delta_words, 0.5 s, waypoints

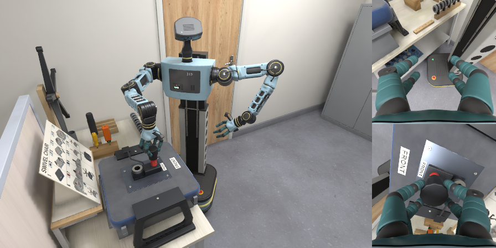R -176 644 809, 0 100 0, -66 0 -75, 33, tips 19 -24 130, 19 25 130, -19 24 130, -19 -23 130. L 194 763 1144, -75 60 28, 35 0 94, 59, tips 19 38 131, 19 -37 131, -19 -37 131, -19 37 131. Base. Camera 1635, -1 52 85, 100 2 0

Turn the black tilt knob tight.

R right 1 up 2 cw 44 close 15t499524490i500462481m500464482r500535482 L right 0 open 1t500500500i500499500m500500500r500500500 B500500500
